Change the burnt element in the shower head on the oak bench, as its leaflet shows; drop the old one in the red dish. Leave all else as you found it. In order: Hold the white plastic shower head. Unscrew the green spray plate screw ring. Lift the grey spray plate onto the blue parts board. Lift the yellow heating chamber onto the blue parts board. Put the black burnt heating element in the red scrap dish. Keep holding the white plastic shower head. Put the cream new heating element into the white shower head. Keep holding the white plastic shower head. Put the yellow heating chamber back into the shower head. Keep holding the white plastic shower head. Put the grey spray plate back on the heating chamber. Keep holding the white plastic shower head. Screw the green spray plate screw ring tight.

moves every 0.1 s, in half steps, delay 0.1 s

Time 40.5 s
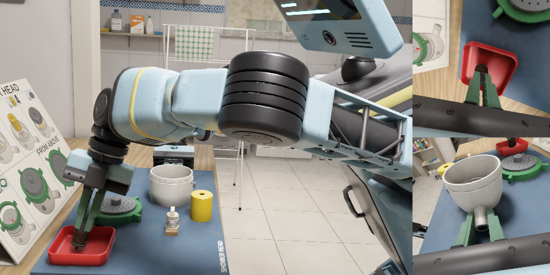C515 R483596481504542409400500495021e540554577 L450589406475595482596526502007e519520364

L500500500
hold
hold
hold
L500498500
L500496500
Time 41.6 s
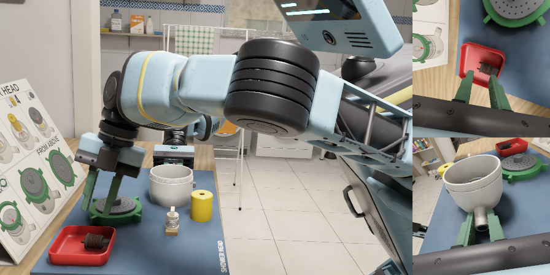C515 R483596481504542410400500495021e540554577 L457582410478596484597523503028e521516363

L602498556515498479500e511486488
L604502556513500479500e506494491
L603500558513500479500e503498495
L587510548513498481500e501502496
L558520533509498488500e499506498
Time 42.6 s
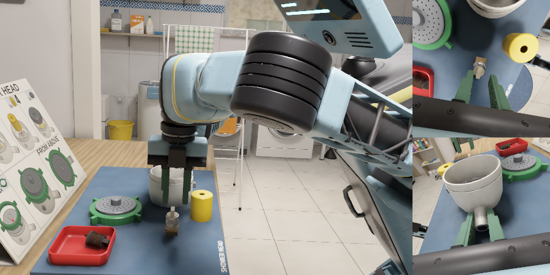C515 R483596481504542410400500495021e540554577 L489584429499600500600501506028e523514361

L493526496
L493530496
L497524497
L500514500
hold
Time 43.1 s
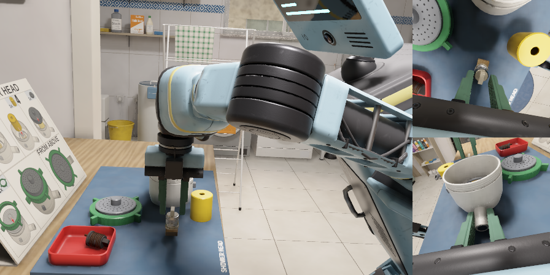C515 R483596481504542410400500495021e540554577 L488590428500600500600500506028e521517361

L500500500
L500500500500500500472
hold
L500500500
hold
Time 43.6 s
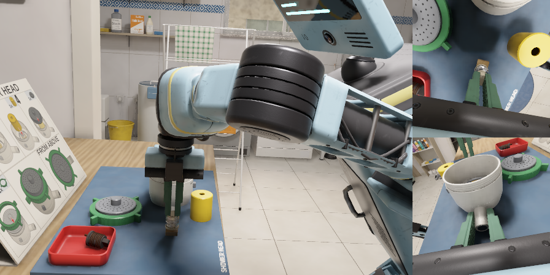C515 R483596481504542409400500495021e540554577 L488590428500600500600500506007e521517361

hold
hold
L500480500
L500454500
L500426502
L498410508e514460510
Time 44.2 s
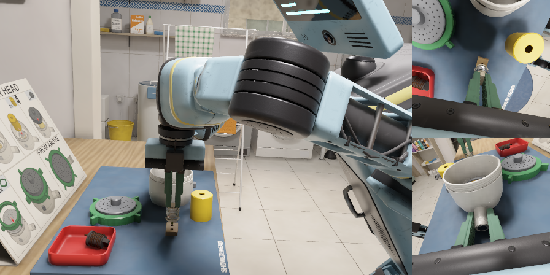C515 R483596481504542410400500495021e540554577 L488586428500600500600500506007e522515360

L497416536e503458538
L493434570e490468567
L489466594498502500500e480480590
L489490604
L488502610
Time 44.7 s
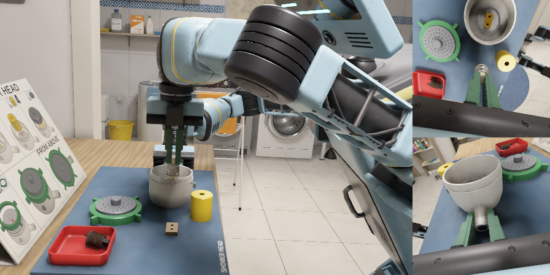C515 R483596481504542410400500496021e540554577 L486567444500600500600500505007e522507373

L488508606
L492524583502502500500
L494544552
L494554523
L499550506
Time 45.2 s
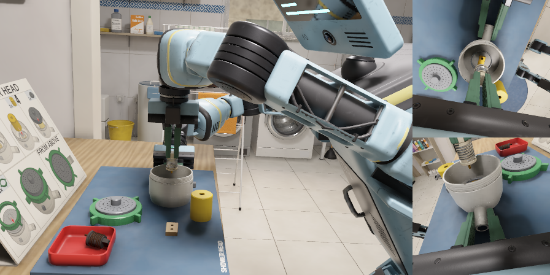C515 R483596481504542409400500496021e540553577 L484574465500600500600500504007e517511395

L500530500
L500510500
hold
hold
L500502500
L501506502
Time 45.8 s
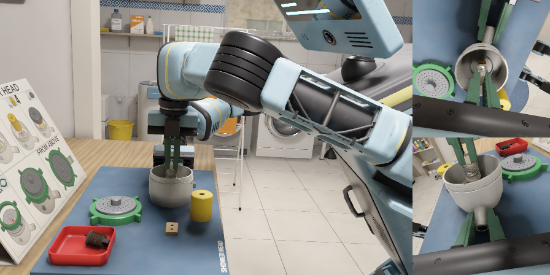C515 R483596481504542409400500495021e540554577 L484579466500600500600500504007e515514396

L501512502
L500516500e501498504
L500518500e499502504
L500520500
L500518500
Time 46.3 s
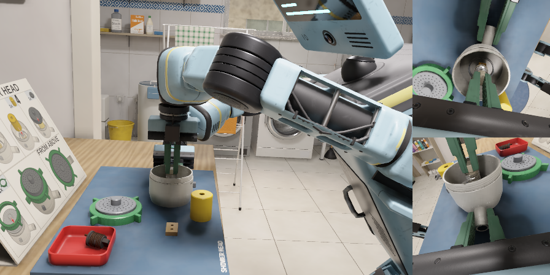C515 R483596481504542409400500496021e540554577 L484583466500600500600500504007e515515396

L500526500
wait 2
L500518502
L500510502
L500502502
L500496502
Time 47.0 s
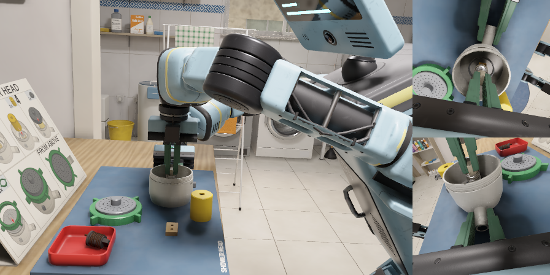C515 R483596481504542409400500496021e540554577 L484583466500600500600500504007e515515396

hold
hold
hold
L502496500500500500513
hold
hold
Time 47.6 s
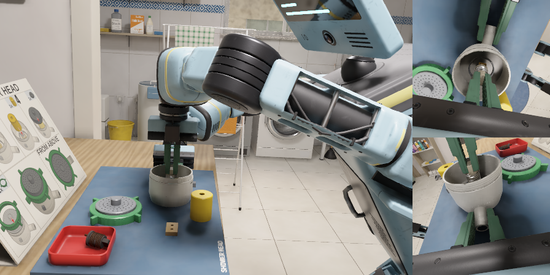C515 R483596481504542409400500496021e540554577 L484583466500600500600500504007e515515396

hold
L500500500
L500498500
L500486498500500500540
L503468495
L520466478
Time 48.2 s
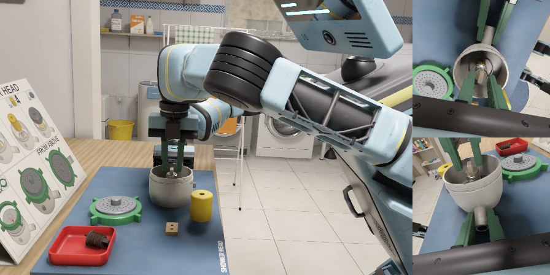C515 R483596481504542410400500495021e540554577 L484580466500600500600500504030e515515396

L542480453
L557494434
L561500428e519476420
L557508436e520480433
L549516444
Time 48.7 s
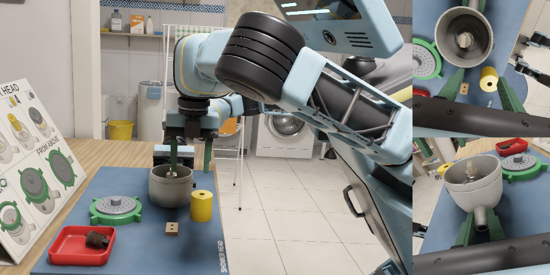C515 R483596481504542410400500495021e540554577 L497576452499600500600501504060e519508381

L534528461
L515536481
L503532495
L500516500
hold
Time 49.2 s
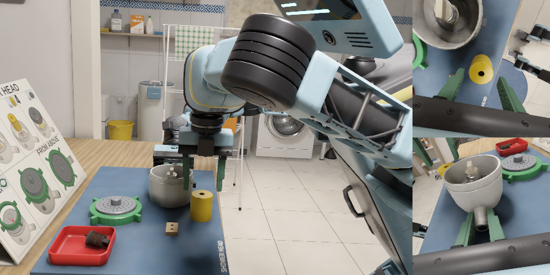C515 R483596481504542410400500495021e540554577 L503584445500600500600500504060e520509372

hold
hold
L500514500
L498528500
L500532500
L500526500
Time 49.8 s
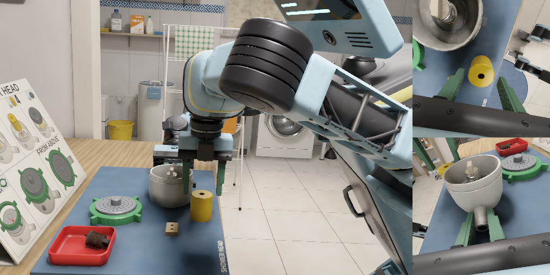C515 R483596481504542410400500495021e540554577 L503587445500600500600500504060e519511373

L500516500
L500506500
hold
L500500500500500500460
L500500500500500500460
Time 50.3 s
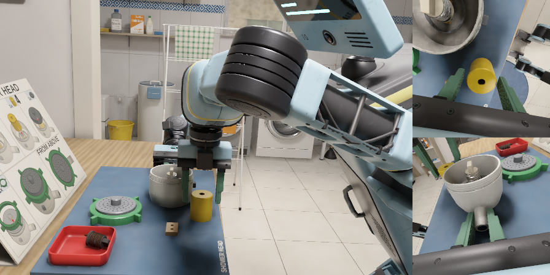C515 R483596481504542410400500495021e540554577 L503590445500600500600500504060e519513373

L500500500500500500460
L500500500500500500490
L500500500500500500490
L500500500500500500490
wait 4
L500472500
L500440500
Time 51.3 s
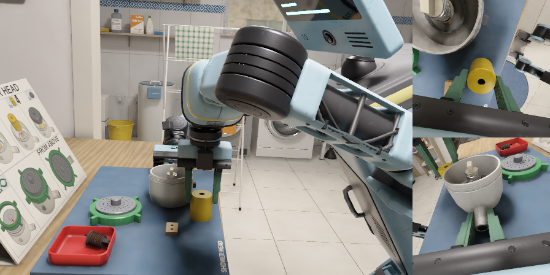C515 R483596481504542410400500495021e540554577 L503590445500600500600500504047e519513373

L500414502e521458497
L494406507e521456505
L477412525
L460430546
L443460564
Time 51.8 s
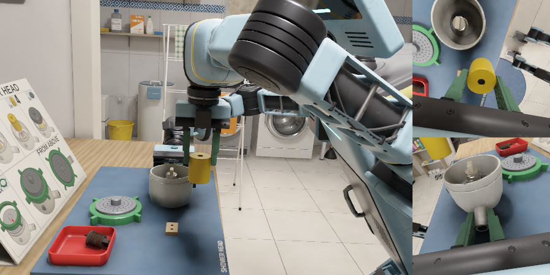C515 R483596481504542410400500496021e540553577 L500569447500600500600500505047e523504374

L435486573
L440510568
L449528558
L469548534
L486562513e488526514
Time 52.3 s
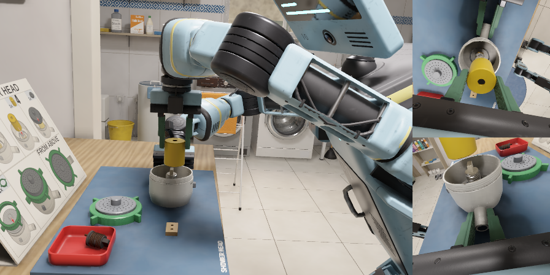C515 R483596481504542409400500495021e540553577 L484568465501600500600499504047e518508395

L498562501e491520502
L500554500
L500542500
L500530498
L499514498
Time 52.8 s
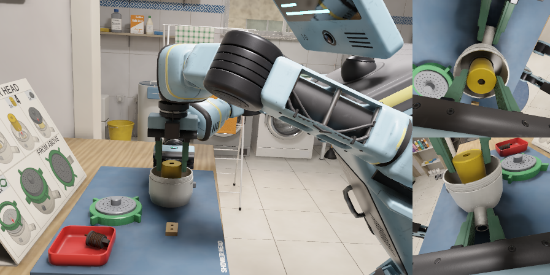C515 R483596481504542410400500495021e540554577 L484582466500600500600500504047e515514397

L500506500
hold
hold
L500500500500500500511
hold
hold
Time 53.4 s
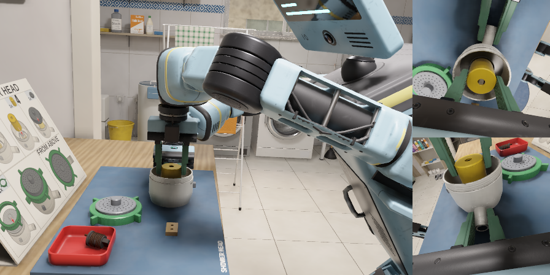C515 R483596481504542410400500495021e540554577 L484583466500600500600500504047e515515396

hold
hold
L500496500
L500484500
L498462500
L482458487
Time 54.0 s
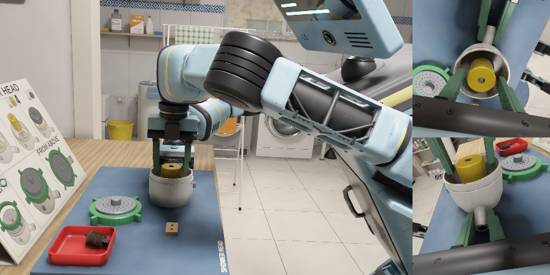C515 R483596481504542410400500495021e540554577 L484581466500600500600500504058e515514396

L455472464
L433490447
L424498442
L424502442
L425506443
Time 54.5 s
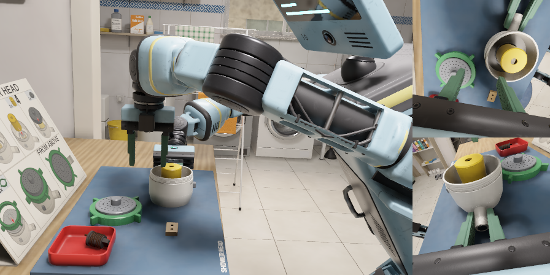C515 R483596481504542410400500495021e540554577 L469575454500600500600500505058e515515392

L436520449500500500482
L451542463
L470554478e491526502
L488552491
L498536500
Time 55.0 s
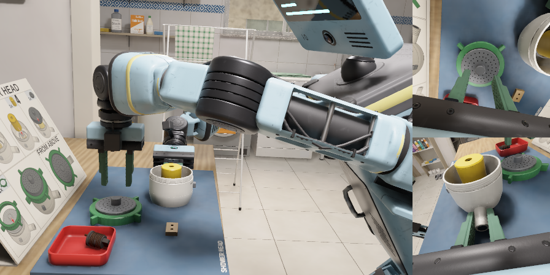C515 R483596481504542410400500495021e540554577 L456585444501600500600499505040e512523391

L500518500
hold
hold
hold
L499512498
L499524498
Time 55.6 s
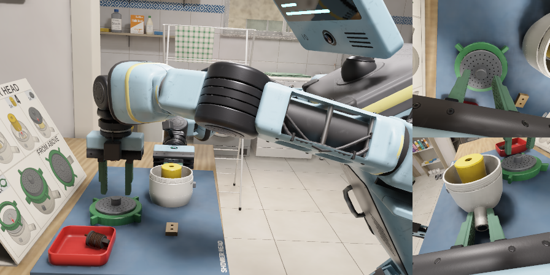C515 R483596481504542410400500495021e540554577 L456588444500600500600500504040e512525391

L499528498
L498522500
L500512500
L500504500
hold
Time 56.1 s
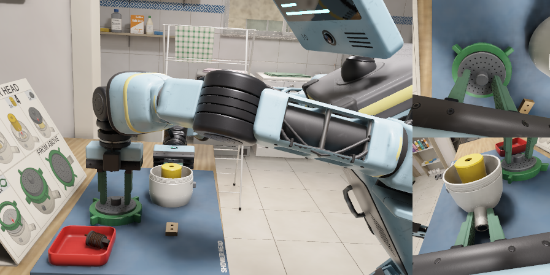C515 R483596481504542410400500495021e540554577 L456594443500600500600500504040e511528391

L500500500500498500460
hold
L500500500500500500500
L500500500
hold
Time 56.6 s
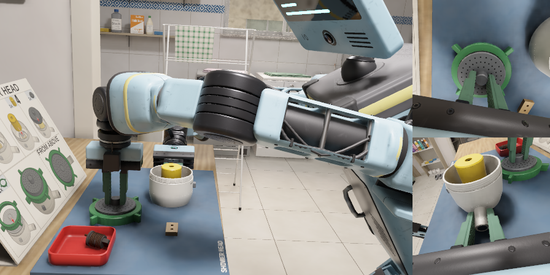C515 R483596481504542410400500495021e540554577 L456594443500600500600500505020e511528391

hold
L500470500
L500436500
L502406500
L509398504
L528404521
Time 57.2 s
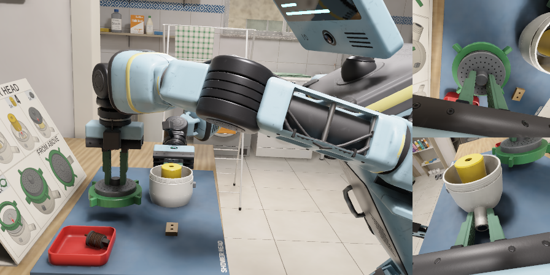C515 R483596481504542410400500495021e540554577 L456579443500600500600500505020e512522391

L548424539
L569456554e517458508
L581482563e514466510
L587498566e513472514
L581504563
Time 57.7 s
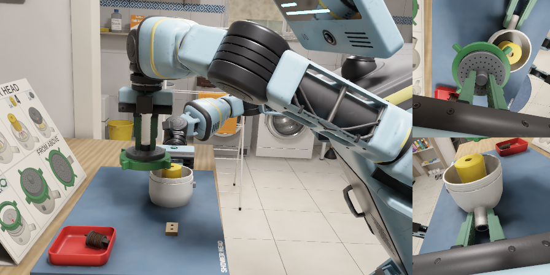C515 R483596481504542409400500495021e540554577 L472566456500600500600500505020e517511393

L561520546
L537536527
L514540512
L503534503
L500528500
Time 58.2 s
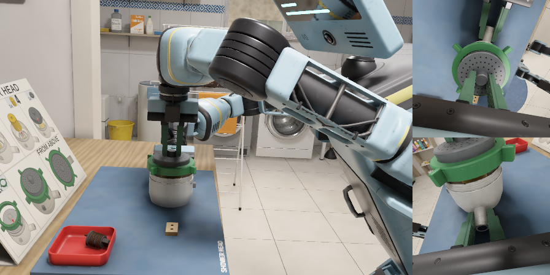C515 R483596481504542410400500495021e540554577 L484573465500600500600500505020e517510396

L500522500
L500514500
hold
hold
L500502500500500500512
hold
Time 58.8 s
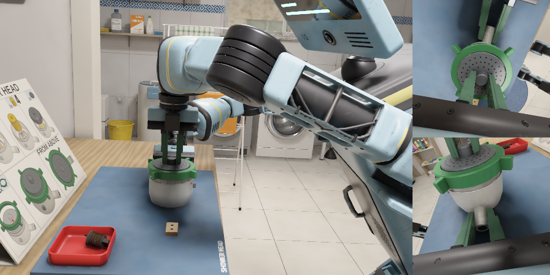C515 R483596481504542410400500495021e540554577 L484577465500600500600500505020e516512396

hold
hold
L500498500
L500496500
L500492500
L502480509
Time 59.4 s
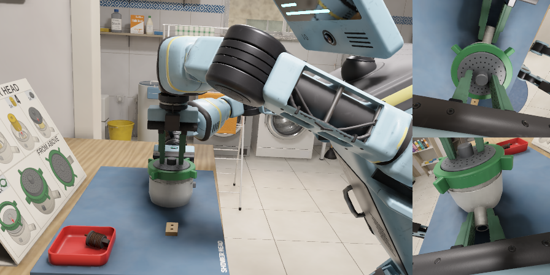C515 R483596481504542410400500495021e540554577 L484576465500600500600500505032e516512396

L504470524
L512478552
L519494575500502502468
L517508572
L511514554500500500500
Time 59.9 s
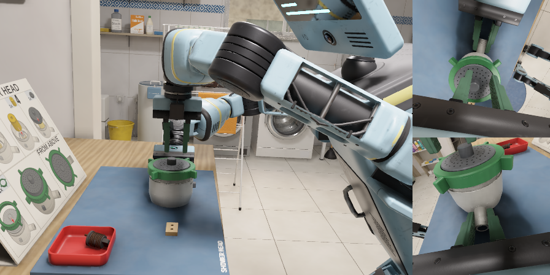C515 R483596481504542410400500495021e540554577 L486572475500600500600500504025e517511405

L505524528
L503532511e499508512
L500534502
L500530500
L500520500
